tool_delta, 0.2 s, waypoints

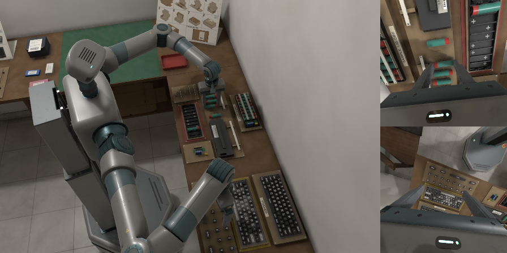R 59 1141 485, 0 100 0, -38 0 93, 128. L 64 1361 1167, 0 100 0, -98 0 -18, 64. Base. Camera 2191, -3 80 60, 100 4 0

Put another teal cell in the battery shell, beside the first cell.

R500500500500500500500 L507508474500500500488 B500500500
